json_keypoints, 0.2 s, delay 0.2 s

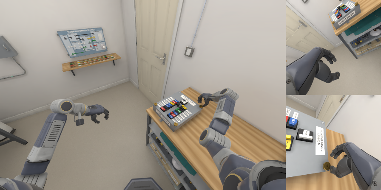R 610 -510 87, 1 -1 -100, 100 -1 1, 28, tips 8 29 123, 24 72 125, 7 72 125, -10 41 66, -21 39 59. L 470 240 138, 0 0 -100, -62 78 0, 35, tips 15 -22 125, 24 -72 125, 6 -72 125, -10 -41 65, -21 -39 59. Base. Head -3 43. Camera 117 -6 672, 73 -4 -68, -5 -100 0
{"right": {"points": [609.2, -509.6, 206.7, 586.0, -510.1, 86.6, 634.1, -510.5, 86.9], "thumb": [7.7, 28.6, 122.6], "index": [24.0, 71.9, 125.4], "middle": [6.6, 71.6, 125.2], "ring": [-10.1, 40.7, 65.7], "little": [-21.4, 38.7, 59.3]}, "left": {"points": [469.8, 239.3, 257.9, 452.8, 261.2, 138.0, 487.0, 218.2, 137.9], "thumb": [15.0, -21.9, 124.6], "index": [23.9, -71.9, 125.2], "middle": [6.5, -71.7, 125.4], "ring": [-9.7, -40.7, 65.5], "little": [-21.5, -39.2, 59.3]}, "base": [0.0, 0.0, 0.000], "head": [-0.051, 0.749]}

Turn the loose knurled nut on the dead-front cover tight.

{"right": {"points": [609.8, -490.1, 204.5, 579.3, -490.1, 84.5, 640.5, -490.6, 84.6], "thumb": [15.7, 15.6, 125.1], "index": [23.9, 71.9, 125.3], "middle": [6.7, 72.4, 125.2], "ring": [-10.1, 40.7, 65.4], "little": [-21.1, 38.7, 59.3]}, "left": {"points": [469.8, 239.8, 257.9, 452.9, 261.4, 137.9, 487.0, 218.4, 137.9], "thumb": [15.2, -21.2, 124.6], "index": [23.9, -72.4, 125.2], "middle": [5.8, -72.1, 125.6], "ring": [-9.8, -40.8, 65.2], "little": [-20.9, -39.2, 58.9]}}
